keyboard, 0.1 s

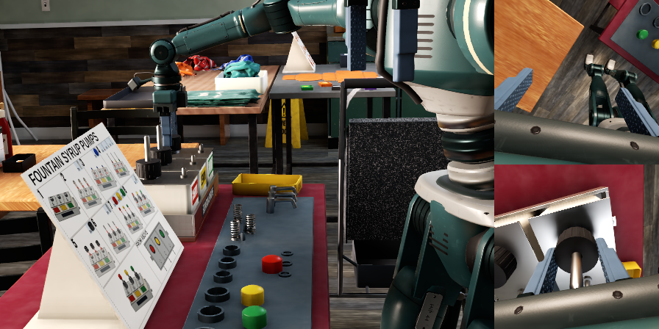R -195 351 1792, 0 100 0, 11 0 99, 50. L 142 89 843, 0 100 0, -26 0 96, 110. Base. Camera 499, -1 23 97, 100 3 0

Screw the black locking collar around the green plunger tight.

R> e12 x6
